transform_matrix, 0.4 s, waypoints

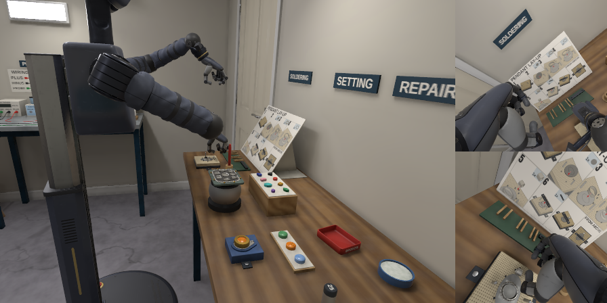R 514 120 53, -9 2 -100, 98 -20 -9, 12, tips 18 28 107, 18 66 108, 7 44 74, -10 40 65, -22 39 59. L 529 201 373, 0 0 -100, -96 26 0, 19, tips 17 -23 106, 17 -70 107, 6 -43 74, -10 -40 66, -21 -39 60. Base. Camera 41 -1014 464, 40 86 -31, 91 -41 3
right matrix: 0.198 0.976 -0.091 0.514 0.980 -0.197 0.016 0.120 -0.003 -0.093 -0.996 0.053; gripper: 0.012; thumb: 0.018 0.028 0.107; index: 0.018 0.066 0.108; middle: 0.007 0.044 0.074; ring: -0.010 0.040 0.065; little: -0.022 0.039 0.059
left matrix: -0.263 -0.965 0.000 0.529 -0.965 0.263 -0.002 0.201 0.002 -0.001 -1.000 0.373; gripper: 0.019; thumb: 0.017 -0.023 0.106; index: 0.017 -0.070 0.107; middle: 0.006 -0.043 0.074; ring: -0.010 -0.040 0.066; little: -0.021 -0.039 0.060
base: 0.000 0.000 0.000

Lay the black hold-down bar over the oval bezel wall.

right matrix: 0.199 0.980 0.000 0.614 0.980 -0.199 -0.005 0.014 -0.005 0.001 -1.000 0.066; gripper: 0.013; thumb: 0.018 0.027 0.107; middle: 0.007 0.043 0.074
left matrix: -0.263 -0.965 0.000 0.529 -0.965 0.263 -0.001 0.200 0.001 0.000 -1.000 0.373; gripper: 0.018; thumb: 0.017 -0.023 0.107; index: 0.016 -0.070 0.107; ring: -0.010 -0.041 0.066; little: -0.021 -0.039 0.059
